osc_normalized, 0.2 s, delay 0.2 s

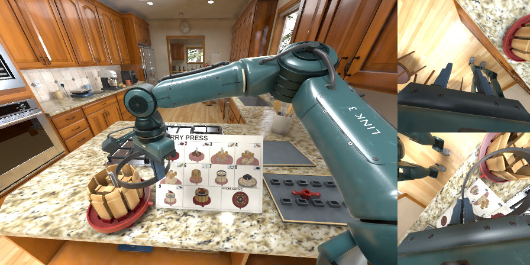R 412 -9 244, -1 -1 -100, 82 57 -2, 4. L 377 424 270, -1 2 -100, 15 -99 -2, 52. Base. Camera 116 -29 525, 83 -28 -48, -31 -95 0

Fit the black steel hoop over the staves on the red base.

[0.103, 0.246, -0.076, 0.004, -0.014, 0.015, 1.00, 0.000, 0.000, 0.000, 0.000, 0.000, 0.000, 0.05, 0.000, 0.000, 0.000]
